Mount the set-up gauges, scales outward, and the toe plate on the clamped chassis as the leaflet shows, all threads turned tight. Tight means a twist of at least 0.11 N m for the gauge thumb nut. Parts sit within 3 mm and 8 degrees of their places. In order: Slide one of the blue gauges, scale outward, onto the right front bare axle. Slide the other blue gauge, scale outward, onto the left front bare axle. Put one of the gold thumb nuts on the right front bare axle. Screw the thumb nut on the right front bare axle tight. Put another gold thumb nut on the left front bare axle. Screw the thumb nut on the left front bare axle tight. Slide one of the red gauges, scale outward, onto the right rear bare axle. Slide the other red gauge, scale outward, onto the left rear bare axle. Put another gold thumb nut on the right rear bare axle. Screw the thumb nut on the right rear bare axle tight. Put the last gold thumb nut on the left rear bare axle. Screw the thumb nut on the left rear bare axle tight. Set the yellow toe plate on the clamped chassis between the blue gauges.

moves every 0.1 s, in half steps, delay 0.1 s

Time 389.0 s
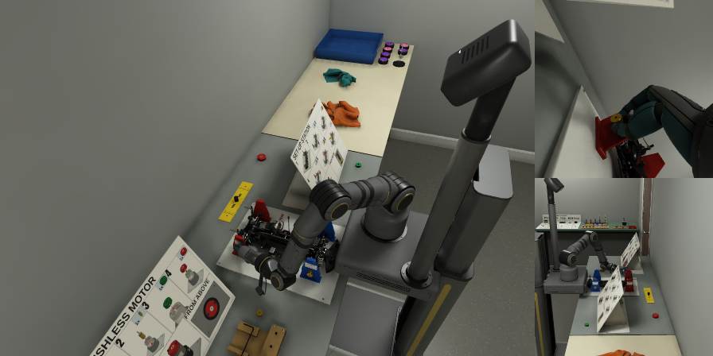C543 R460754429464566566431434529006t512526604i513552605m505537556e530670407

R488492503474502435500i500502500
R486492504467502421500t500499500i500502500
R487494506462500412500t501495500i500504500m500500501
R488496508459498404500t501494500m500500502
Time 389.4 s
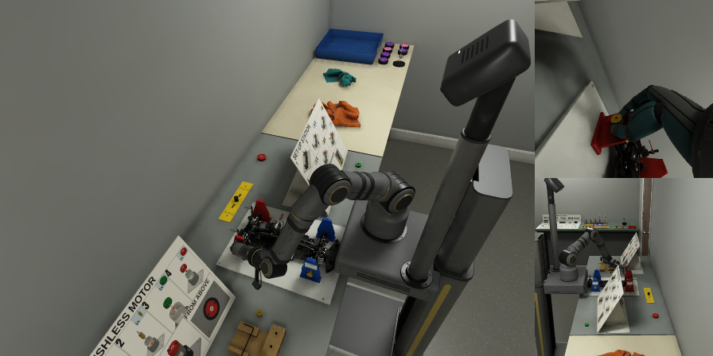C543 R460754429490582556414464537009t512524604i513555605m505537557e531661416

R486498509456498399500t501502500i500498500m500500505
R488502508456498403500t501505500
R491504509461498412500t500505500i500496500
R496504506468498433500t500504500i500496500
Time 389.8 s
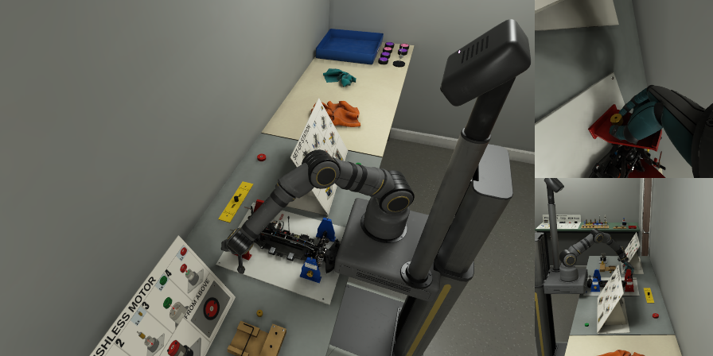C543 R459754429541584535412527538010t513523604i513555605m505536561e525664431

R498504505479498457500t500505499i500495499
R504500503496500491500t501513496i502487496m500500498
R506496499511500523500t502520492i504479491m500500497
R509492496526500560500t502520492
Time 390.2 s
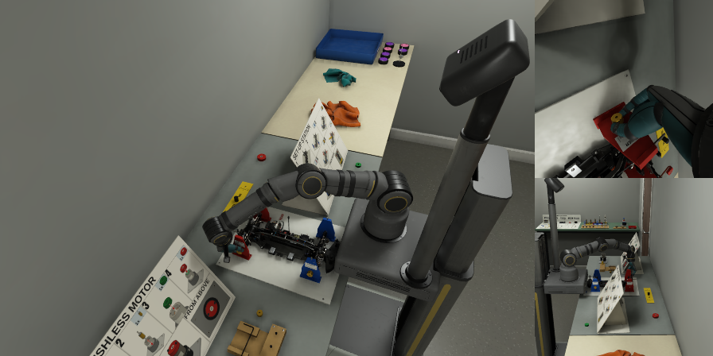C543 R459754429565572524424557531006t513526604i513553605m505536562e519678435

R513492494538500588500t502520492i503479491m500500497
R514494491544500607500
R515496490547498613500m500500497
R514500493543496610500
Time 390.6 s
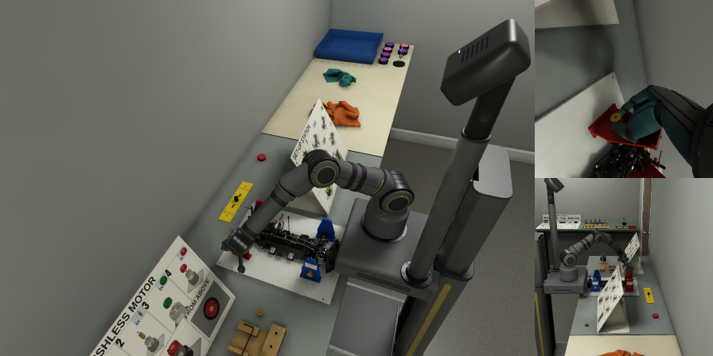C543 R460754429528587541409511540004t513528604i515552605m505537558e528661428

R513504494540496603500e514548389
R509506496536496589500t503520492m500500498
R506506499529496570500t503515495i501484494
R500502500513496532500t501505499i500495499m500500499
